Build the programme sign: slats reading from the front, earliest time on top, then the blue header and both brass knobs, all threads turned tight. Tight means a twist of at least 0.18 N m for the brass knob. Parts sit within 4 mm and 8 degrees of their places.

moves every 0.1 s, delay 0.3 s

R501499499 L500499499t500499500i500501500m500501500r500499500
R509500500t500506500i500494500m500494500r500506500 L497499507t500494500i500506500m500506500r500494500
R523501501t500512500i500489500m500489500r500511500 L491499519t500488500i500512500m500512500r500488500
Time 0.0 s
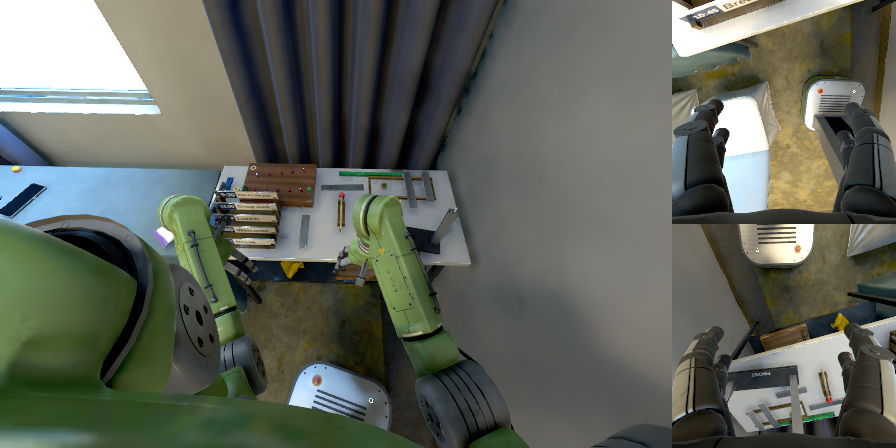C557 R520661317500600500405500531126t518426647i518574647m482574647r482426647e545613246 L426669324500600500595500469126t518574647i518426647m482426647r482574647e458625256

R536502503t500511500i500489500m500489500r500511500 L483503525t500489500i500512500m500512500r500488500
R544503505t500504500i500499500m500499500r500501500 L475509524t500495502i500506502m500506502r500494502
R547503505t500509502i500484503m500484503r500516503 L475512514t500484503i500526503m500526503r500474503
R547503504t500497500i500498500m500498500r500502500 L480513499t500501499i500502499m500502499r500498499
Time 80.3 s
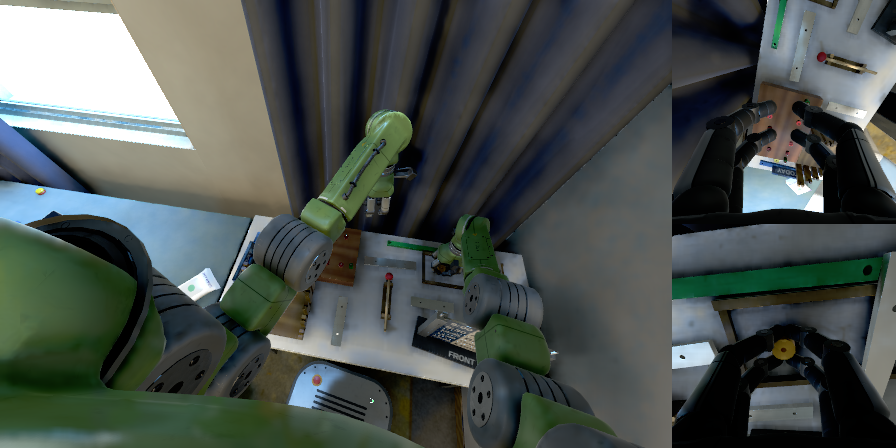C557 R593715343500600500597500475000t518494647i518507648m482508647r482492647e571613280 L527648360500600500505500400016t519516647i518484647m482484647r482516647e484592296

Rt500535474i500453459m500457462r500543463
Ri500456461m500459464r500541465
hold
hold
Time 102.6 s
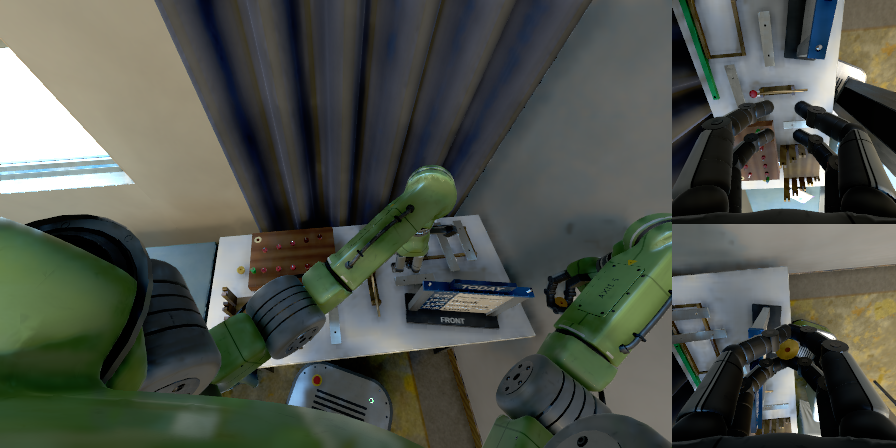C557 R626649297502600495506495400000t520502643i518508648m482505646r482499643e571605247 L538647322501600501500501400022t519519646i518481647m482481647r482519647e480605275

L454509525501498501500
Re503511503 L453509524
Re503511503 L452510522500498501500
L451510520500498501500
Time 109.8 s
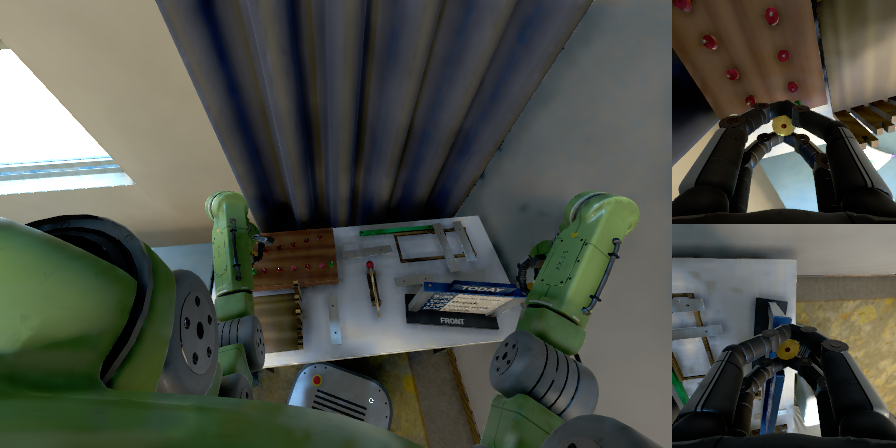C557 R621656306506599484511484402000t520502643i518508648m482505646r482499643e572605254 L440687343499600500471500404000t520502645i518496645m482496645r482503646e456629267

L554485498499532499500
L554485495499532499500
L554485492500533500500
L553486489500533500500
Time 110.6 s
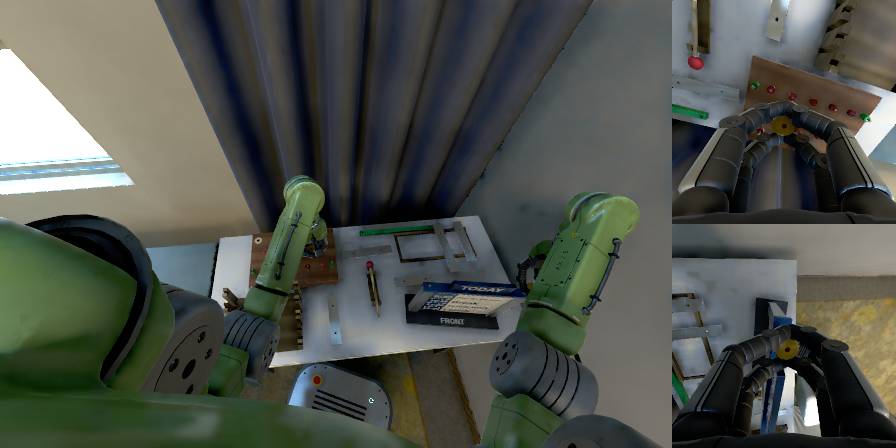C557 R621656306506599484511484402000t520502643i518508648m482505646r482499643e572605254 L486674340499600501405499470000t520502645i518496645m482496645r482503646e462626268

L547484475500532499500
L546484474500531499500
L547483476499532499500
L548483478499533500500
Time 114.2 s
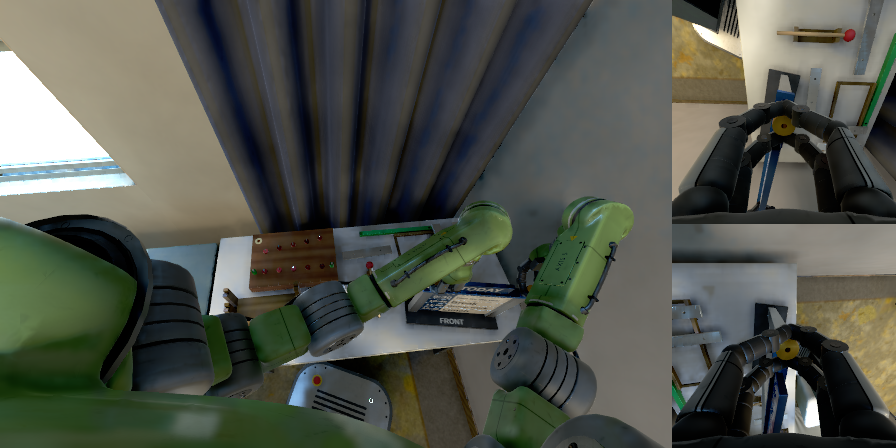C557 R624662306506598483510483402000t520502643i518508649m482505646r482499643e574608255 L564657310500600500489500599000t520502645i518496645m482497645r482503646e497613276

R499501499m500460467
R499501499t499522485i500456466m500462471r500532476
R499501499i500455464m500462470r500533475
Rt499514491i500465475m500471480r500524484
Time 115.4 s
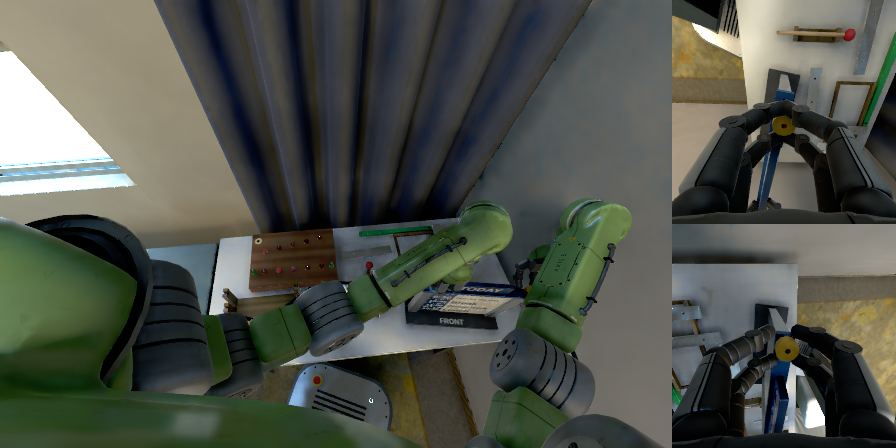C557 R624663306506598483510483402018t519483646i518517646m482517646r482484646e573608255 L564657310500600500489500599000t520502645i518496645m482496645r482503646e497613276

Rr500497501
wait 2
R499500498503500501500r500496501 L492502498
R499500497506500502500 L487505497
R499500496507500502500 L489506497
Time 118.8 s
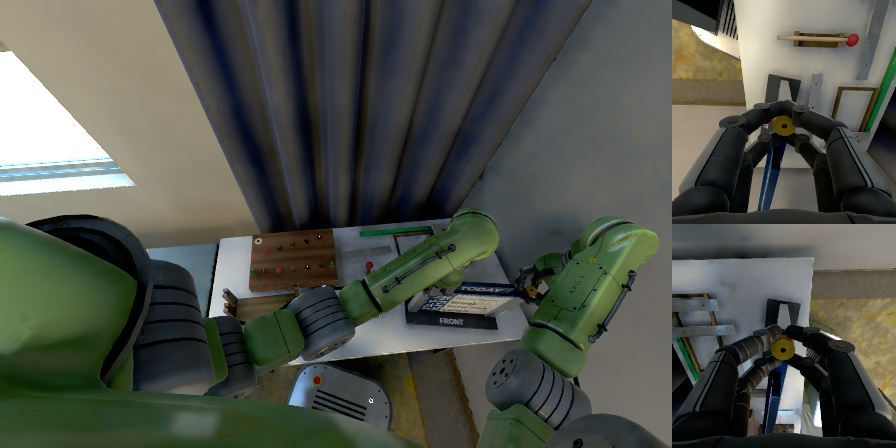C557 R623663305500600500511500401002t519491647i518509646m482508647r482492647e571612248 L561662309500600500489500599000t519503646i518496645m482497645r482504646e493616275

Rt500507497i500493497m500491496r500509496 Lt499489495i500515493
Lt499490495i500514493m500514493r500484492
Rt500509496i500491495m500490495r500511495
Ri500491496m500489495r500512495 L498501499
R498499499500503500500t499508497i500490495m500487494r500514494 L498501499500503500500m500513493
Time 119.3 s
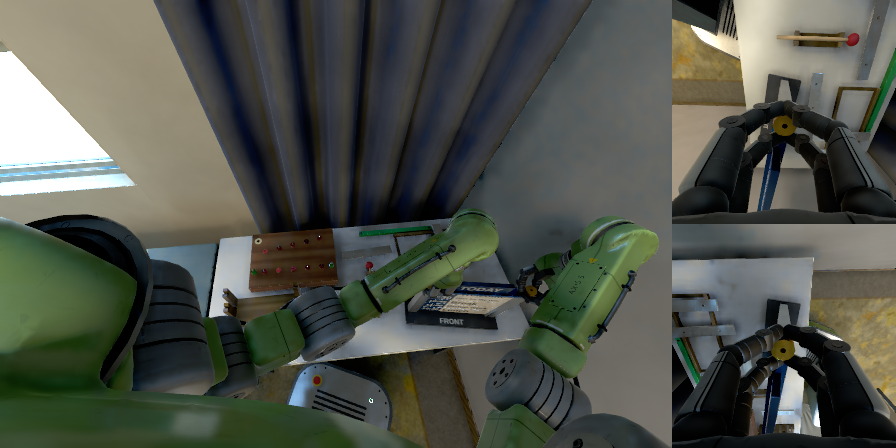C557 R623663305500600500511500401000t519494647i518506647m482506647r482494647e571612248 L561662309500600500489500599000t519504646i518496646m482497645r482504646e493617275

R498499499500520500500t499508496i500489495m500486493r500515493 L498501499500520500500r500485492
R498499499500538500500t499509496i500488494m500484493r500516492 L498501499500538500500
R498499499500547500500m500485493 L498501499500547500500
R498499499500549500500 L498501499500549500500i500513494m500513494
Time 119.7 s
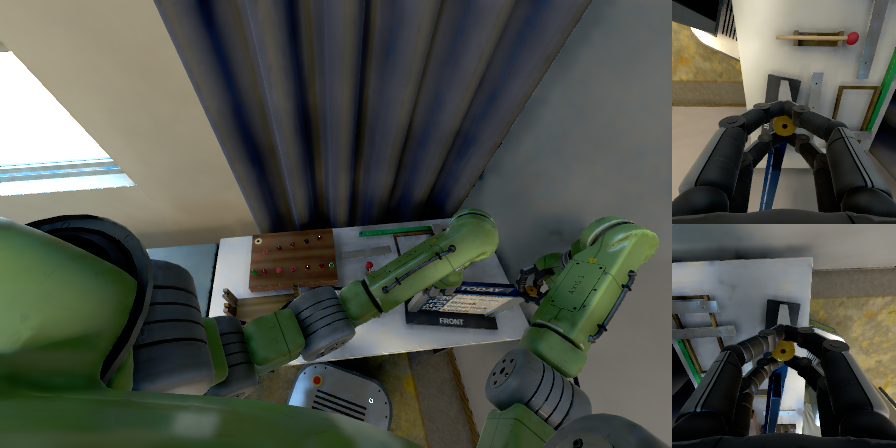C557 R623663305500600500506500400000t519497646i518504645m482506646r482494647e571612249 L561663309500600500495500600000t519503646i518496646m482497645r482504647e493617275

R498499499500549500500t500509495i500489495m500486493r500515493 L498501499500549500500
R498499499500549500500r500514493 L498501499500549500500t499491496
R498499499500548500500r500515493 L498501499500549500500
R498499499500548500500t499511495i500488494m500485493r500516492 L499501499500549500500m500512494
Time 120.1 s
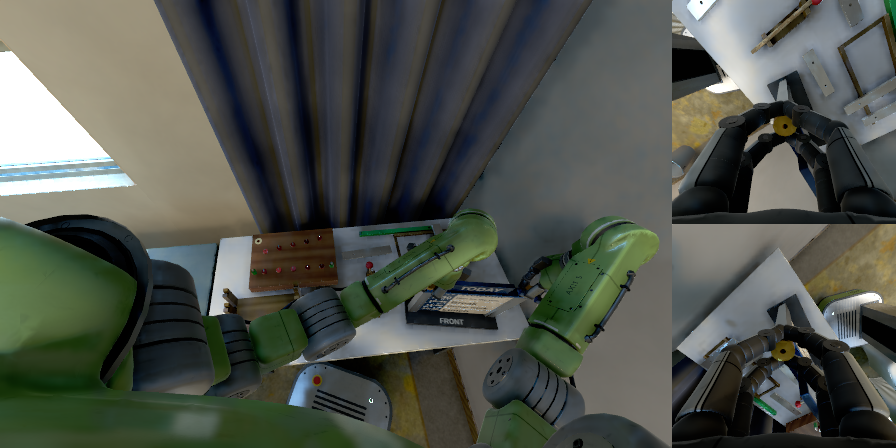C557 R623663305500600500441500419000t519496647i518504645m482505647r482494647e572615249 L561663309500600500559500581000t519503646i518496646m482498645r482505647e494619275

R499499499500548500500t499506497i500493496m500491495r500510495 L499501499500549500500t499497497i500508495m500506496r500490494
R499499499500545500500t499497498i500503499m500502498r500498498 L498501499500546500500t500506500i500497499m500495500r500502498
R499499498500528500500t500491500i500510501m500510500r500490500e501503501 L499501499500529500500t500513501i500490500m500487501r500510500e502508501
R499498498t500491500i500510501m500513501r500487501 L499500498t500514502i500487502m500487502r500512501
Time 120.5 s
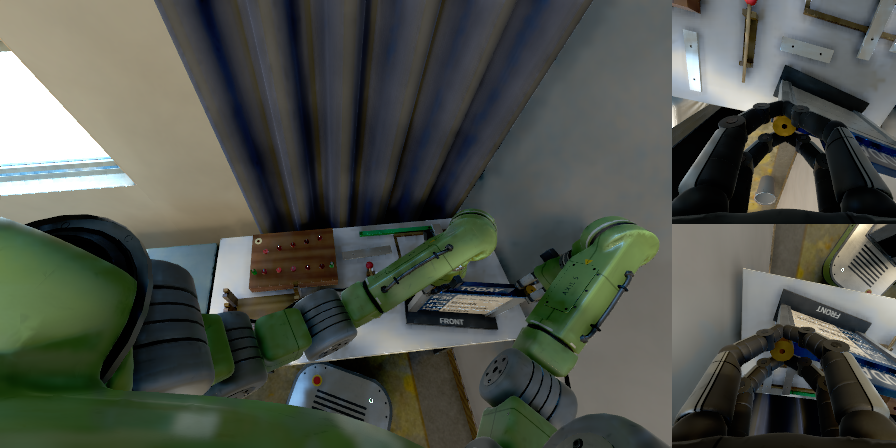C557 R623663305500600500402500479000t519494647i518505646m482505647r482494647e573619249 L561663309500600500598500522000t519502645i518495646m482498645r482505647e495621275

Rt500492501m500512502r500486502 Lt499511502i500488502m500488502r500512502
R499498499500500500500t500497500m500505501r500489501 Lt499503501i500495501m500495501r500506501
Rr500497500 Li500499500r500502500
Rm500499500r500501500 L499499500500497500500t500499500
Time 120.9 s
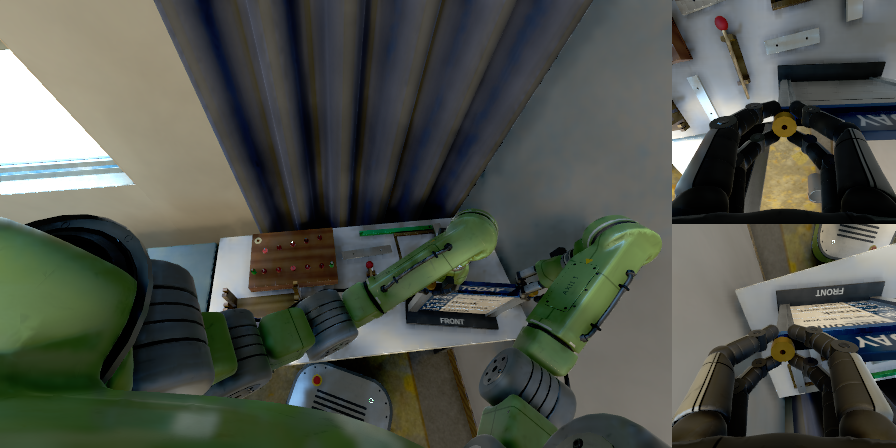C557 R623662305500600500401500513012t519486647i518513646m482513646r482487646e573619249 L561662309500600500599500487013t519515646i518486646m482487646r482513646e495623275

Rr500503500 L499499500500478500500r500499500
R499500500500496499500 L498499500500458500500
R499500500500477499500 L498499499500449500500
R498499499500456500500r500501500 L498500499500447500500
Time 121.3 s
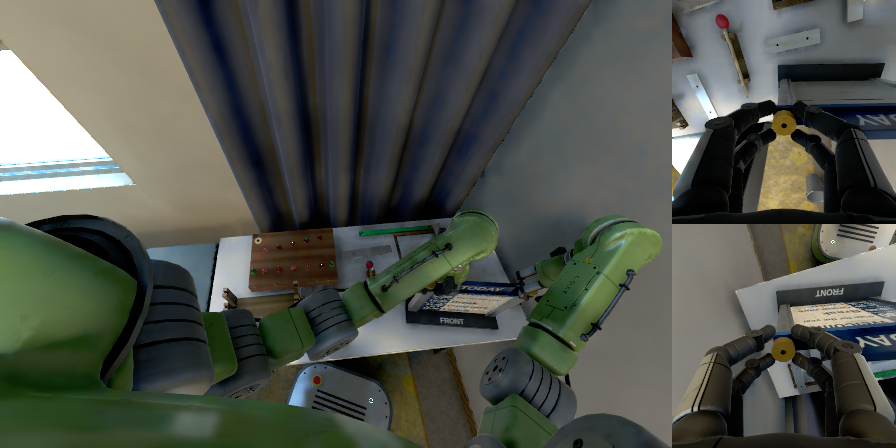C557 R623662305500600500401500513015t519484647i518515646m482516647r482482647e573619250 L561662309500600500600500493017t518516647i518483647m482484647r482517647e495623276

R498499499500447500500 L499499499500446500500
R499499499500445500500 L499499499500447500500
R498500498500444500500 L499500499501447500500e499496500
R499499499500445500500 L499500499501447500500
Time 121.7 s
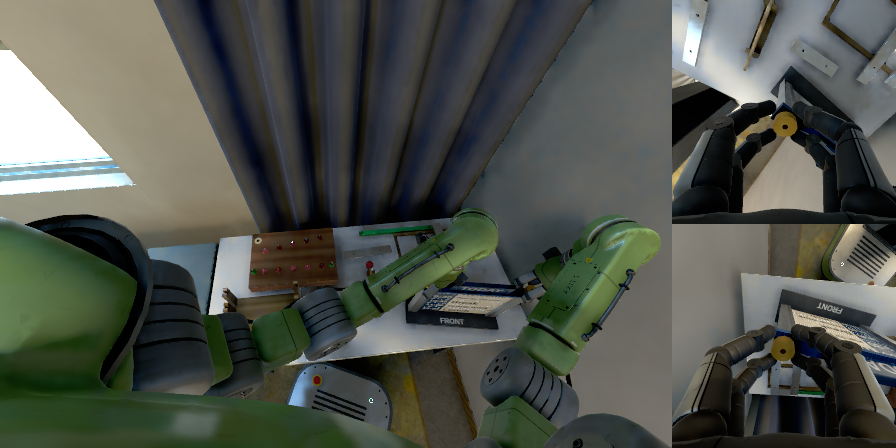C557 R624662305500600500405500469015t519484647i518516646m482514646r482484647e573618250 L561662309500600500577500564017t518516647i518484646m482484647r482516647e495620275

R499499500500445500500 L499498500500446499500
R498500499500445500500 L498499500500446499500
R498499499501445500500 L498500500500447500500
R499498499501445499500 L499499499500447500500
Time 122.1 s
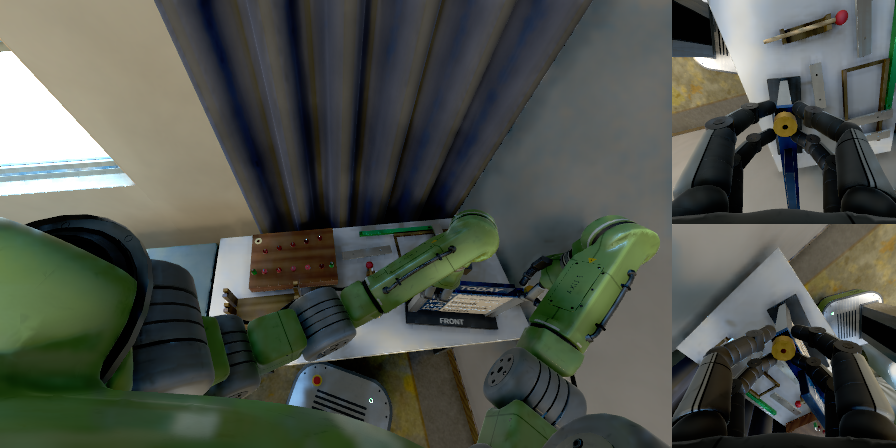C557 R624663305500600500458499409015t519484647i518516646m482515647r482484647e572615249 L561663309500600500508500600017t518516647i518484646m482484647r482516647e494618275

R499499499500444499500 L499499499500447500500
R499499499500444500500t500503500i500498500m500497500r500503500 L499499499500447499500e500496500
R499499499500445500500t500503499i500496499m500496499r500504499 L498500499500447499500
R499499500500449500500t500506498i500491497m500491497r500509497 L498500499500446500500
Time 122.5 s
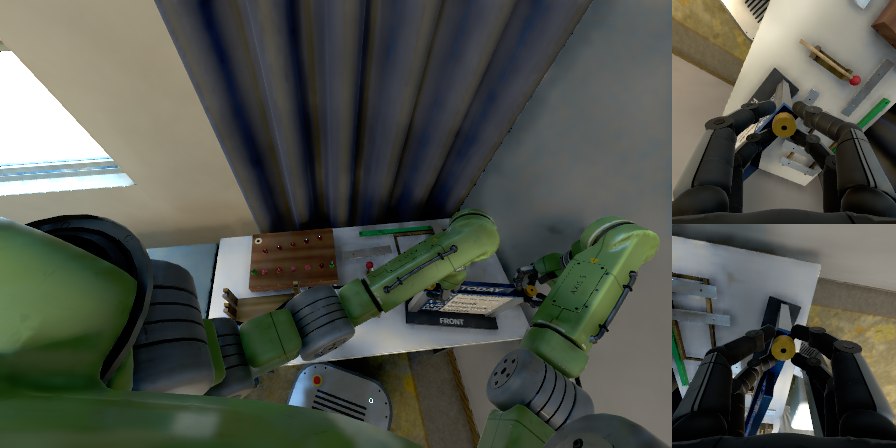C557 R624663305500600500538500408015t519484647i518516646m482515647r482484647e572611248 L561663309500600500434500575017t518516647i518484646m482484647r482516647e493614275

R498499500500471500500t500504500i500496500m500496500r500504500 L499500500500446500500
R499498499500494500500t500503501i500497501m500497501r500503501 L500499500500447499500
R499499499t500502502i500503502m500498502r500502502 L498499499500447499500
Rt500504501m500496501r500504501 L498499499500447500500
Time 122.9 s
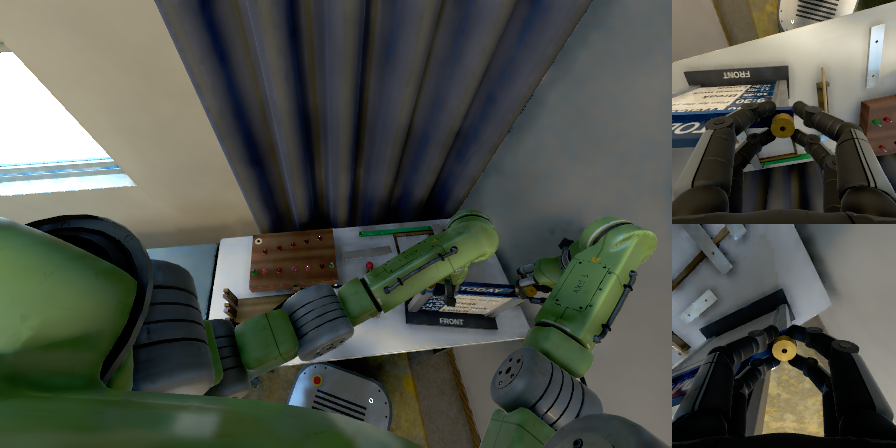C557 R624664305500600500591500459006t519488645i518510645m482510645r482490645e571608248 L561663309500600500400500505017t518516647i518484646m482484647r482516647e493612274

Rt500501500i500503500m500495500r500505500 L499500499500446500500
Rt500504498i500494498m500495498r500505498 L500499499500446500500e500495500
Rt500508496i500487496m500491495r500509495 L499499499500447500500
Rt500506497i500490497m500492496r500507496 L499498500500447499500
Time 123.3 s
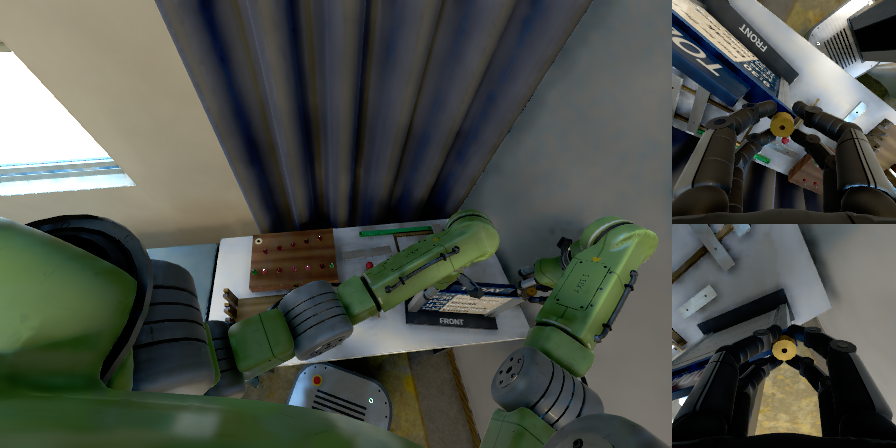C557 R624663305500600500591500460004t519491648i518512647m482508647r482492647e572607248 L561663309500600500427500432016t518516647i518484646m482484647r482516647e493608274

Rt500505498i500492498r500508497 L498499500500447499500
Rt500505498i500492497m500491496r500509496 L498500499500447500500t500496500i500502501m500503500r500497500
Rt500506497i500490496m500490495r500511495 L498499499500447500500t500497499i500503499m500504499r500496499
L499499499500451500500t500493498i500508497m500509497r500491497
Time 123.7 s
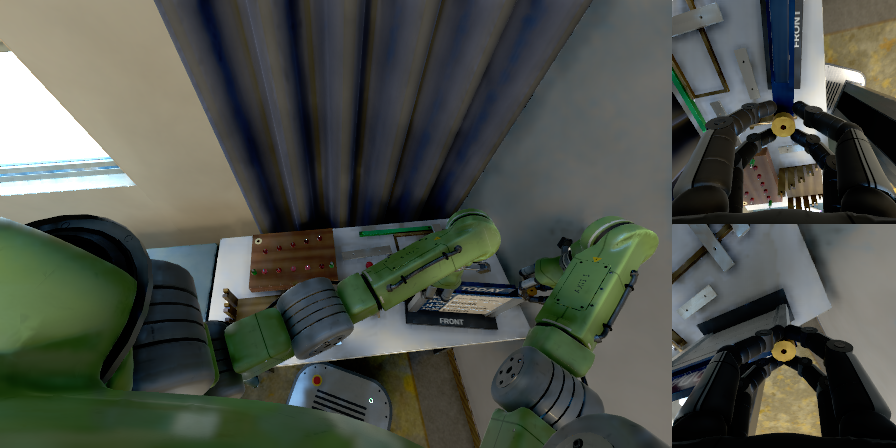C557 R624663305500600500591500459000t519494646i518507646m482506646r482493646e571607248 L561663309500600500498500400016t518516647i518484646m482484647r482516647e492605274

L498500499500472500500t500496500i500504500m500504500r500496500
Rr500511495 L498499499500494500500t500496501i500503501m500503501r500497501
Lt500497501i500501502m500502502r500498502
Lt500495500i500504500m500504500r500496500
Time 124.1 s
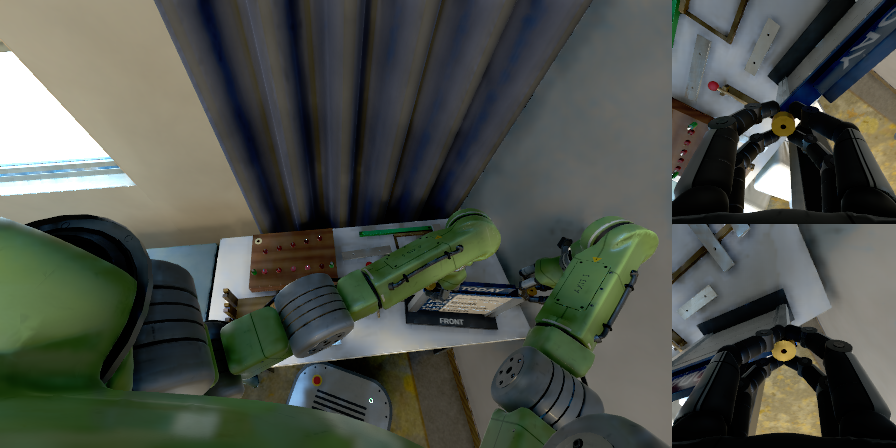C557 R624663305500600500591500459000t519495645i518507646m482505646r482494646e571607248 L561663309500600500565500424006t518511646i518489645m482489645r482510645e492600274

Rt500506498 Lt500495500i500505500m500505500r500495500
Ri500489495m500489495r500512494 Li500506500m500504500
Lt500496498i500504498m500504498r500495498
Ri500490496m500490496r500511495 Lt500492497i500509496m500510496r500490496
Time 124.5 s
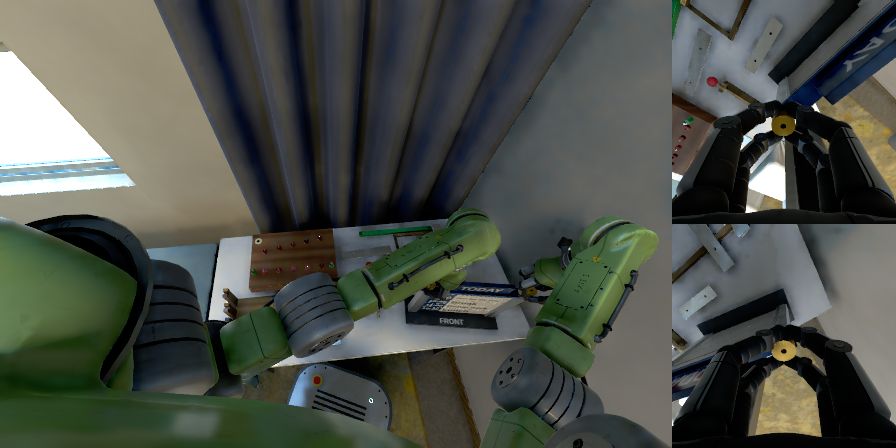C557 R624663305500600500591500459000t519495645i518507646m482505646r482494646e571607248 L561663309500600500565500424001t518507647i518491647m482492647r482507647e492600274

R498499499500513500500 L498500499501512500500t500493497m500509496
R498499499500534500500 L498499499501534500500t500492497i500510496m500511496r500490496
R498499499500549499500m500489495r500511495e501503501 L498499499500549500500e501511501
R498499499500554499500t499507497i500489495m500489495r500511495 L498499499500554500500
R498498499501554500500t499507497i500490495m500488494r500512495 L498499499500555500500t500493496i500512494m500514493r500485493
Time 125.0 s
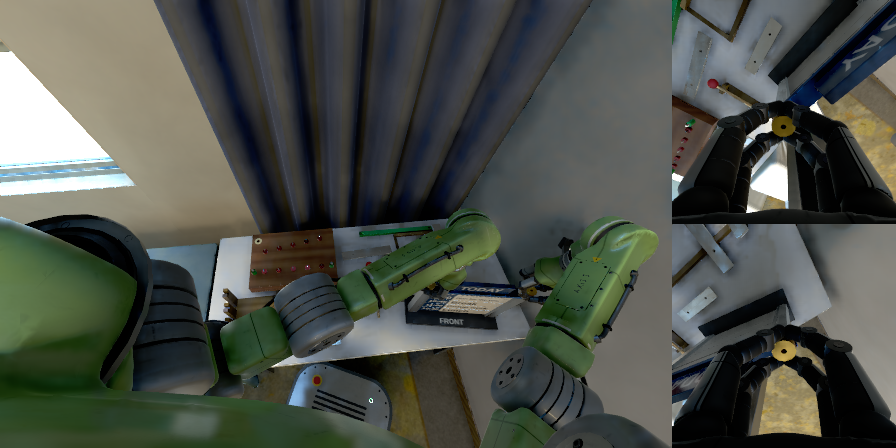C557 R623663305500600500588500453000t519495646i518507646m482505646r482494646e571608248 L561663309500600500560500420000t519503646i518494646m482494647r482506647e492600274

R498498499501554500500t499508496i500489494m500487493r500513494 L498499499500555500500t500492496i500514493m500516492r500483492
R498498499500554500500m500486493 L498499499500554500500i500515493
R498499499500555500500 L498499499500554500500t499495497i500510495m500511494r500488494
R498499499500555500500 L499499499500554500500i500510496m500511495r500488495
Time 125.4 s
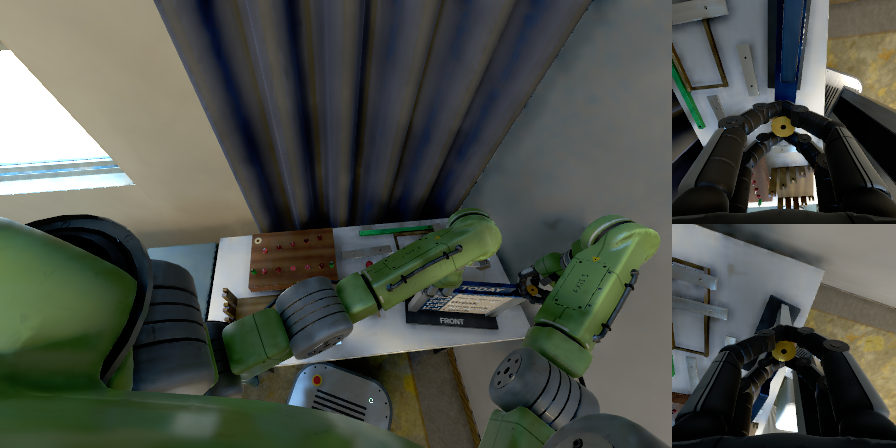C557 R623662305500600500531500405000t519496646i518504645m482504646r482497645e571609248 L561662309500600500486500401000t519502646i518494646m482495647r482506647e492604274

R498498499500554500500 L498499499500555500500
R498499499500554500500 L499499499500554500500t500491496i500515493m500517492r500483492
R499499499500555500500i500489495 L499499499500555500500
R499498499500555500500 L499499499500555500500
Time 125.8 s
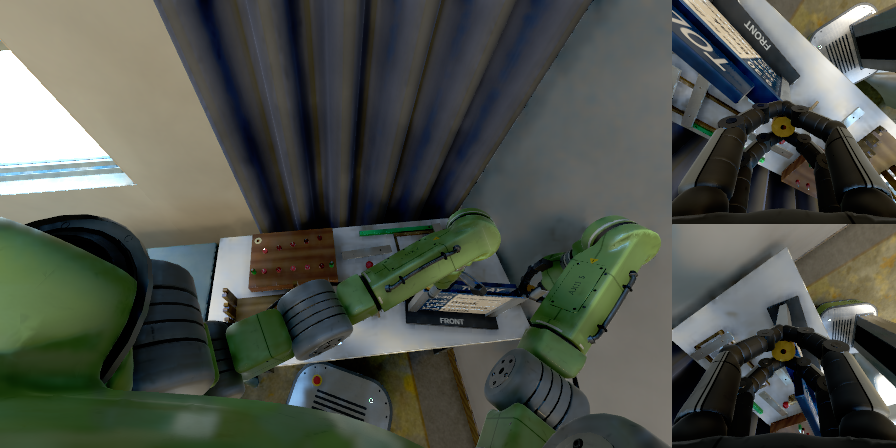C557 R623662305500600500451500413000t519495646i518503645m482504646r482497645e572613248 L561662309500600500419500442000t519502646i518494646m482494647r482506647e492607274

R499498499500554500500 L498499499500554500500m500516492
R499499499500554500500 L498499499500554500500
R498498499500555500500 L499499498500555500500
R498498499500554500500 L499499498500554500500
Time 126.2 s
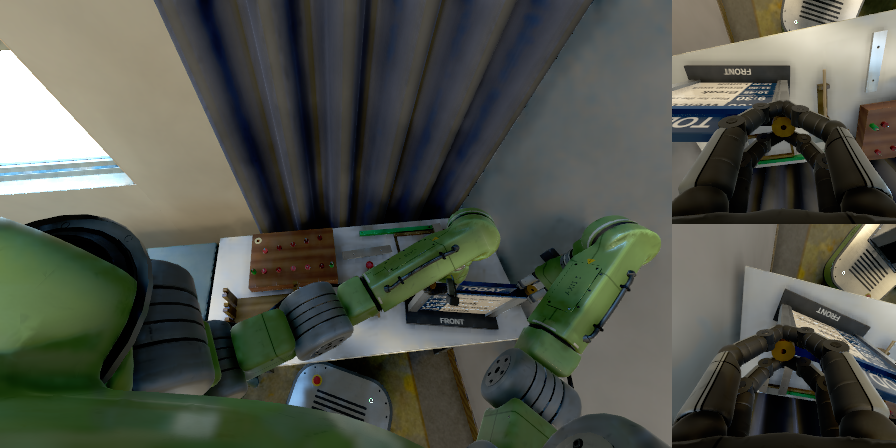C557 R624662305500600500403500475000t519495646i518503645m482504646r482497645e572617249 L561662309500600500402500520000t519502646i518495646m482495647r482506647e492610274

R498499499500554500500 L498499498501554500500m500514493
R498499498500554500500 L498499498501555500500r500483491
R498498498500554500500e502502502 L498499498500555500500
R498499498500554500500 L498499498500554500500
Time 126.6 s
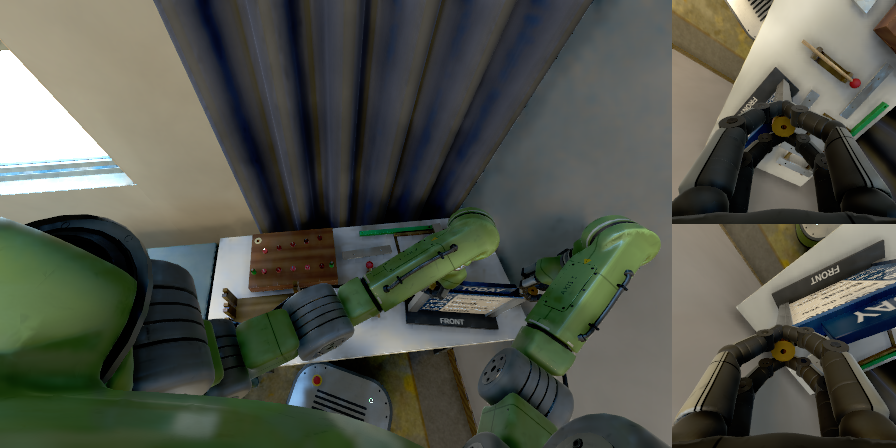C557 R623662305500600500416500554000t519495646i518503645m482504646r482497645e573621250 L561662309500600500447500585000t519502646i518495646m482497646r482505647e493613274

R498498499501554500500e501499501 L498499499500554500500
R498498499501554500500 L498499498500554500500
R498499498500554500500e501499501 L498499498500554500500
R498498499500555500500 L498499499500555500500
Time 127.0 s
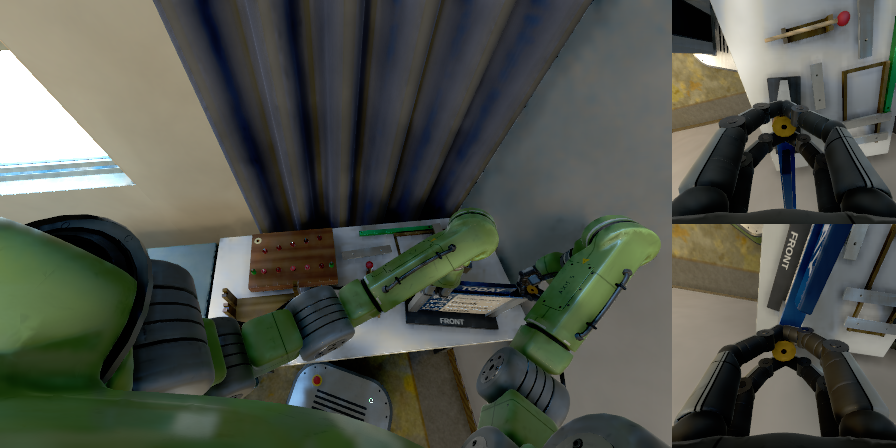C557 R623662305500600500481500598000t519495646i518503645m482504646r482497645e573623250 L561662309500600500525500597000t519502646i518495646m482498646r482505647e493616274

R498498499500555500500e501498501 L498499499501555500500
R498498499500555500500t500507496i500491495m500487493r500510494 L499499499501554500500t499492496i500512494m500511494r500485492
R498498499500554500500t500500498i500499498m500497497r500501498 L499499498500554500500t499501498i500503497m500501498r500495496
R498498499501542500500t500491501i500509501m500507500r500490501 L498499498500542500500t499510500i500493500m500490500r500506499
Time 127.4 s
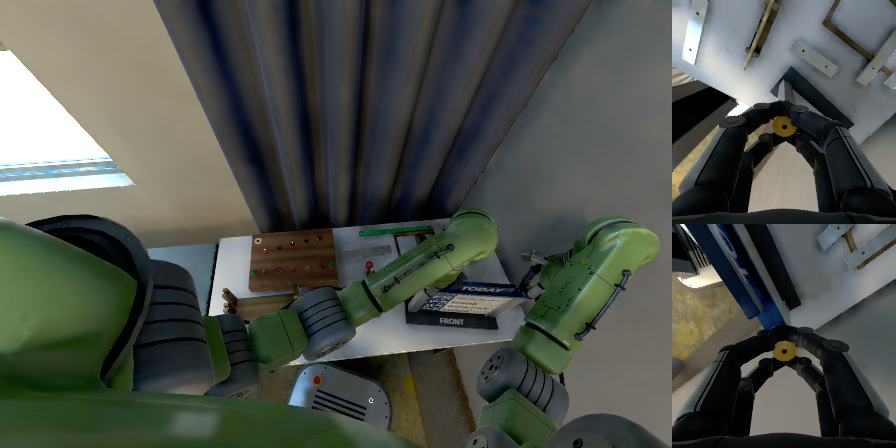C557 R623663305500600500558500581000t519496646i518503645m482505646r482498645e573624250 L561663309500600500588500548000t519502646i518495646m482498646r482506647e494619275

R498498499501521500500t500488501i500513502m500510500r500486502 L498499499500521500500t500514501i500489501m500487501r500511500
Rt499489501i500514502m500512501r500485502 Lt500514502i500487502m500485502r500513501
Rt500495501i500511502m500508501r500489502 Li500492501r500508501
Rt500499500i500503500m500503500r500497500 Lt500502500i500497500m500497500r500503500
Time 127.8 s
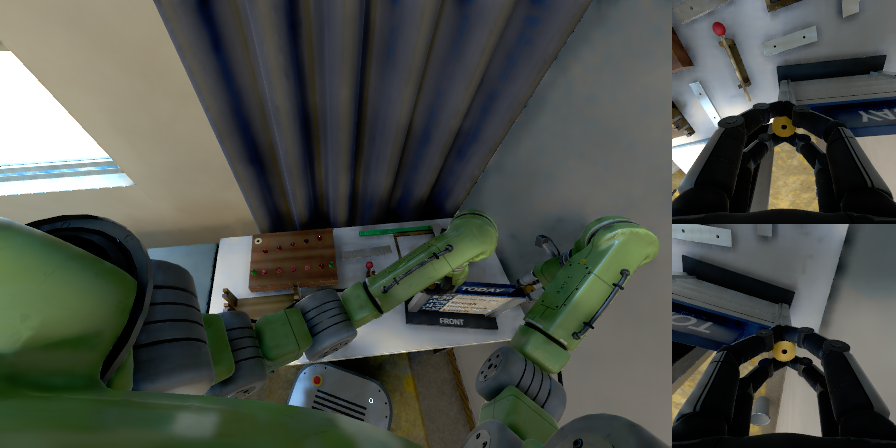C557 R623663305500600500598500520000t519494645i518504644m482506646r482497644e574625251 L561663309500600500597500476000t519504645i518495645m482497645r482505646e494622275

Rt500498500i500502500m500502500r500498500
Lt500499500i500501500r500499500
Lm500501500
R499499499
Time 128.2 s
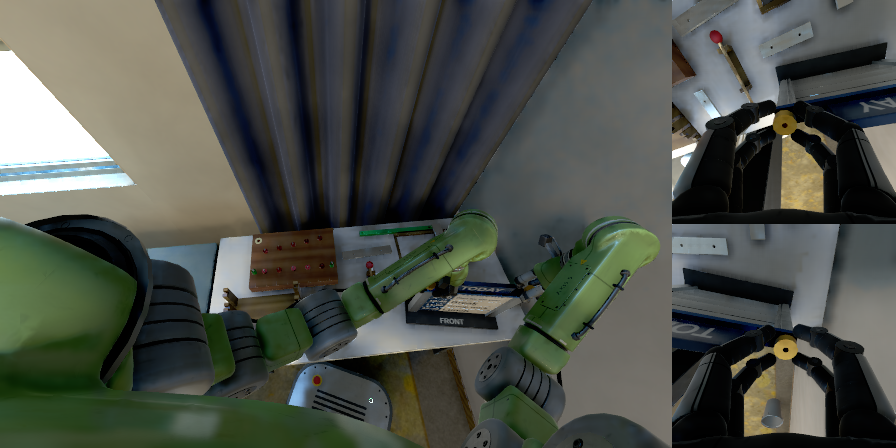C557 R623663305500600500599500515018t519484647i518518647m482517647r482482647e574626251 L561663309500600500596500471018t519517647i518483647m482483647r482517647e495622276

hold
hold
R499499499500478499500 L499499499500477499500
R499499499500456499500 L499499499500454499500
R498499499500447500500 L498499500500445500500
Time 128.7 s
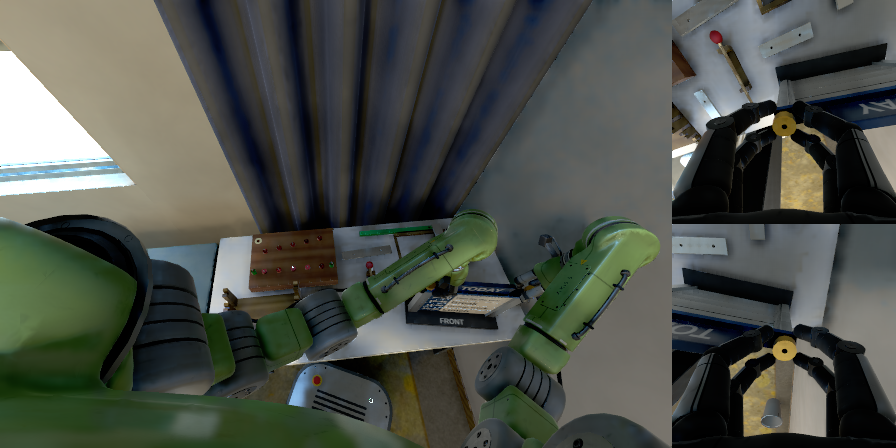C557 R623663305500600500599500515021t518482646i518518646m482518647r482482647e574626251 L561663309500600500596500471017t519516647i518484647m482484646r482516647e495622275

R498499499500447500500 L498499499500445500500
R499499499500447500500 L499499499500445500500
R499499500500447500500 L499500499500445500500
R499499499500447500500 L499499499500445500500
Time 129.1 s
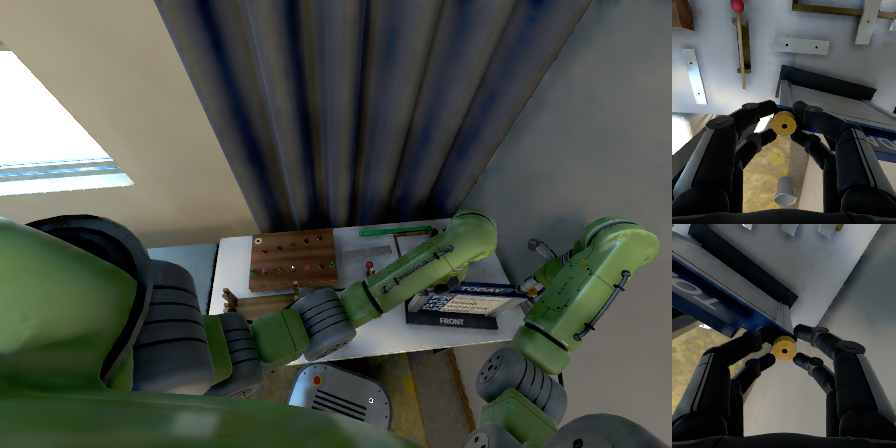C557 R623663305500600500578500562021t518482646i518518646m482518647r482482647e574624251 L561663309500600500597500524017t519516647i518484647m482484646r482516647e494620275

R499499499500447499500 L498499500500444500500
R499499499500447499500 L499499500500444499500
R498499500500447500500e500496501 L499500499500445499500e499495500
R498499499500447500500 L499499499500445500500
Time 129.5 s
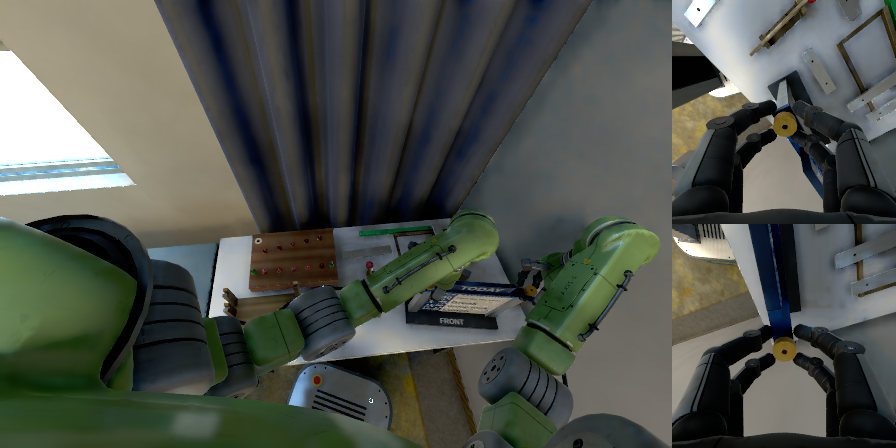C557 R624663305500600500510500600021t518482646i518518646m482518647r482482647e573621250 L561663309500600500548500588017t519516647i518484647m482484646r482516647e494616275

R499499499500446500500 L498499499500445500500
R499499499500446500500 L499499499500445500500
R499499499500447499500 L499500499500445500500
R497500498500447499500 L498500499500444500500
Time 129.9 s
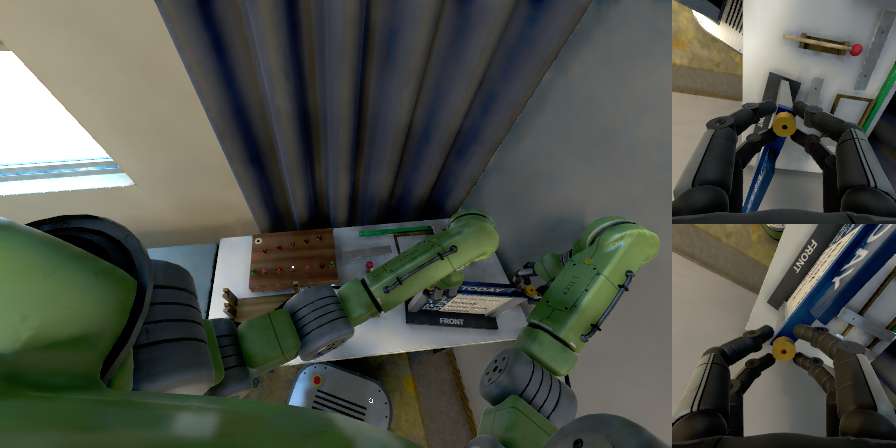C557 R624663305500600500436500577021t518482646i518518646m482518647r482482647e573619250 L561663309500600500467500594017t519516647i518484647m482484646r482516647e493613275

R497499499500446500500 L498500500500444500500
R498499499500446500500 L499499500500445499500e500495501
R499499500500447500500 L499499500500445499500
R499501499500447499500 L499499499500445500500
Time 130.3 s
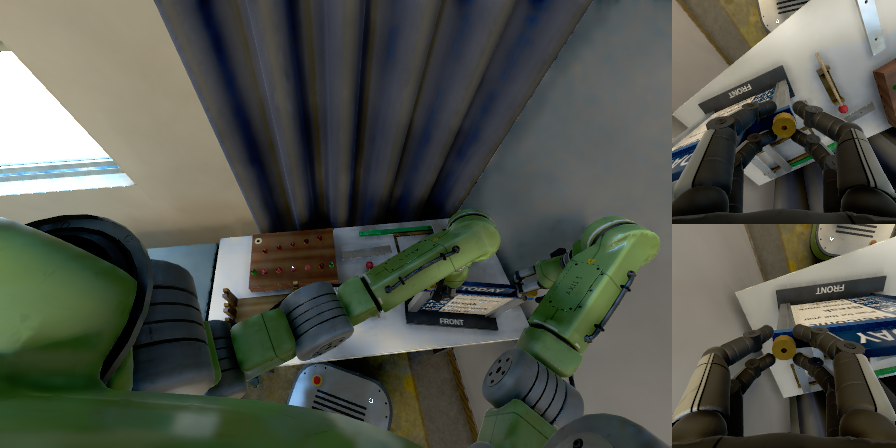C557 R624663305500600500400500507020t518482646i518518646m482518647r482482647e572615249 L561663309500600500408500539017t519516647i518484647m482485646r482516647e492609274

R498501498500447499500m500504501 L499500498500445500500i500499500
R498498498500447499500 L499499499500444500500
R498498499500446500500m500501500 L498499499500444499500
R499499500500446500500 L498499500500445499500
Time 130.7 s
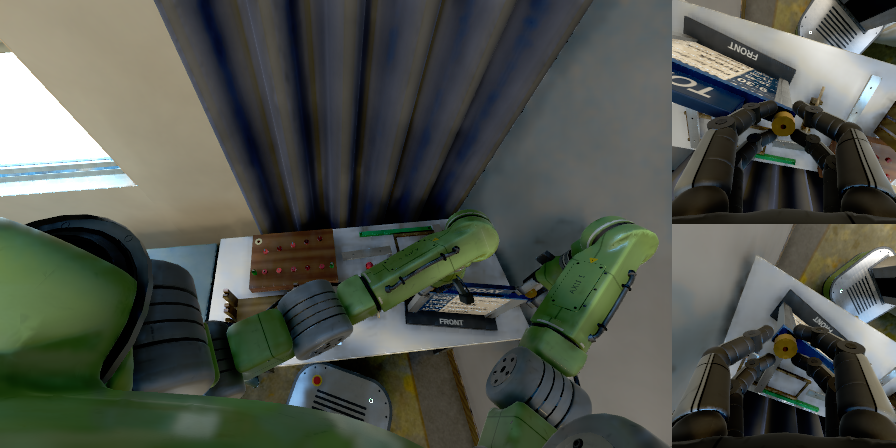C557 R624664305500600500425499433020t518482646i518518646m482517646r482482647e572612249 L561664309500600500409500459016t519516647i518485647m482484646r482516647e492606274

R499500500500447500500 L498500500500445500500
R499499499500447500500e500498500 L499499499500445500500e501495501
R499499499500447500500t500502500i500498500m500498500r500503500e500502500 L499499499500445500500t500496500i500503500m500502500r500497500e501501500
R499499499500447500500t500505500i500496500m500495500r500505500 L499499499500444500500t500497499i500504499m500503499r500496499
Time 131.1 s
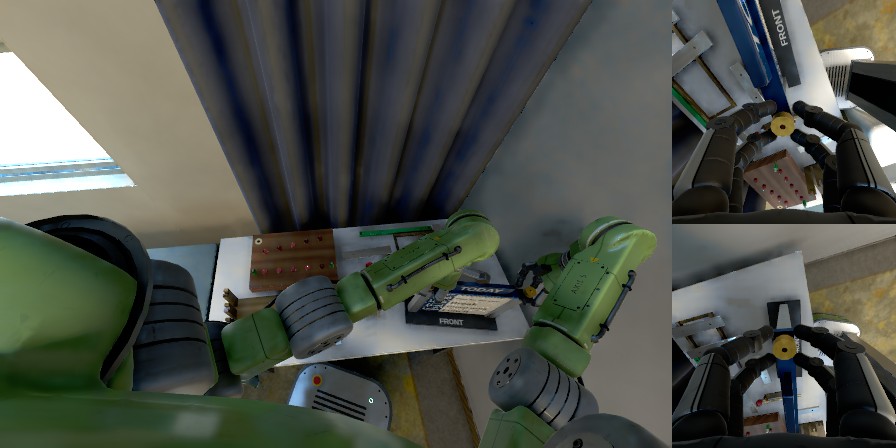C557 R624664305500600500496500400020t518482646i518518646m482518646r482482647e572609249 L561664309500600500469500405016t519516647i518484647m482484646r482516647e492602274

R499498499500451500500 L499499499500449500500t500493497i500509496m500509497r500491496e500499500
R499498499501471500500t500505500i500496500m500495500r500505500 L498499499500471500500t500496500i500504500m500504500r500496500
R498499499501494500500t500505500i500496500m500495500r500505500 L498500499500493500500t500497501i500503501r500497501
Ri500496500m500495500r500505500 Lt500498502m500501502
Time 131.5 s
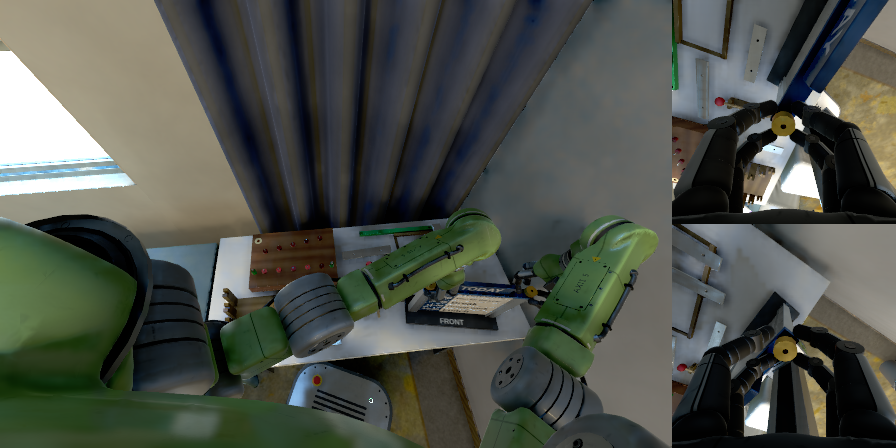C557 R623663305500600500569500427017t518484646i518517646m482517646r482484647e571607248 L561663309500600500549500413012t519514647i518486647m482486646r482514647e492600274

Rt500505500i500496500m500495500r500505500 L499500499500502500500t500496501i500503501m500503501r500496501
Rt500505500i500495500m500495500r500505500 Lt500495500i500505500m500504500r500495500
Rm500495500r500505500 L498499499i500505500m500505500
Rt500503500i500495500m500500499 Lt500495498i500506498m500505498r500495498
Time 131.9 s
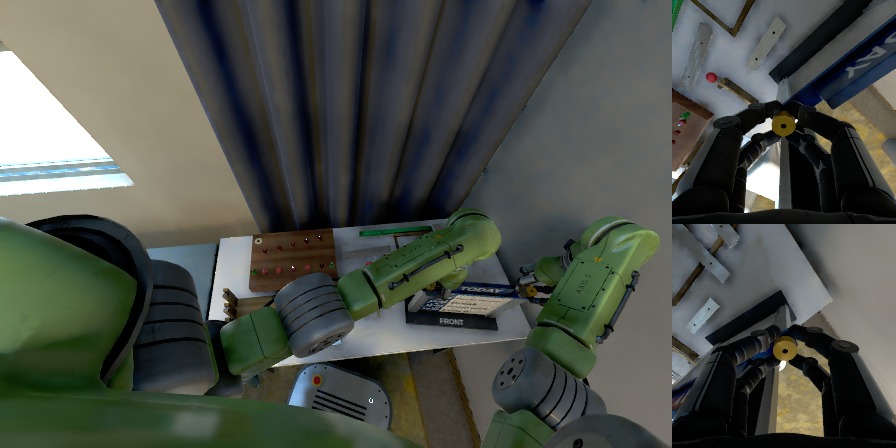C557 R624663305500600500584500445006t518490646i518512646m482511647r482489647e571606248 L561663309500600500569500428003t519509647i518490647m482490646r482509647e492600274

R499499500500504500500t500501500i500499500m500498499r500502499 L498499499501504500500t500493497i500509496m500508497r500492497
R499499500500523500500t500504498i500494497m500493497r500506497 L498500499501523500500m500508496r500492496
R499499499500543500500t500506497i500492496m500490496r500509496 L499499499500543500500t500492497i500510495m500509496r500491496
R499499499500552500500t500505498i500493497r500507497 L499499499499552500500t500493496i500511495m500511495r500489495
